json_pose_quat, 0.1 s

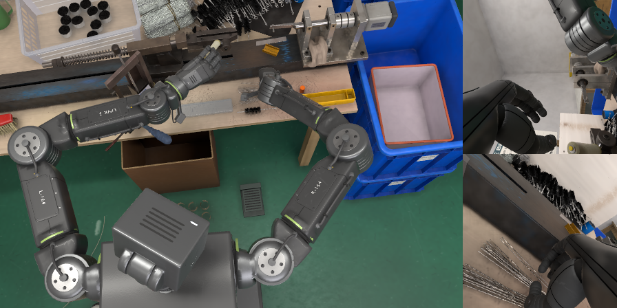R 648 -283 779, 4 0 -100, 100 -5 5, 7, tips 15 25 90, 15 52 91, 5 36 62, -8 33 55, -17 33 50. L 610 -128 1025, 85 -26 -46, 1 88 -48, 26, tips 13 -20 104, 18 -59 105, 3 -59 105, -10 -59 102, -23 -61 92. Base. Camera 0 -175 1983, 34 1 -94, -8 -100 -4
{"right": {"position": [0.648, -0.283, 0.779], "rotation": [0.017, 0.726, 0.688, 0.015], "gripper": 0.007, "thumb": [0.015, 0.025, 0.090], "index": [0.015, 0.052, 0.091], "middle": [0.005, 0.036, 0.062], "ring": [-0.008, 0.033, 0.055], "little": [-0.017, 0.033, 0.050]}, "left": {"position": [0.610, -0.128, 1.025], "rotation": [0.471, -0.116, 0.847, -0.219], "gripper": 0.026, "thumb": [0.013, -0.020, 0.104], "index": [0.018, -0.059, 0.105], "middle": [0.003, -0.059, 0.105], "ring": [-0.010, -0.059, 0.102], "little": [-0.023, -0.061, 0.092]}, "base": [0.000, 0.000, 0.000]}

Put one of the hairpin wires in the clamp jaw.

{"right": {"position": [0.651, -0.284, 0.765], "rotation": [0.017, 0.726, 0.687, 0.016], "gripper": 0.006, "thumb": [0.015, 0.027, 0.090], "index": [0.014, 0.053, 0.091], "middle": [0.005, 0.037, 0.063], "ring": [-0.008, 0.033, 0.056]}, "left": {"position": [0.610, -0.128, 1.024], "thumb": [0.013, -0.020, 0.105], "index": [0.018, -0.058, 0.105], "middle": [0.004, -0.059, 0.105]}}
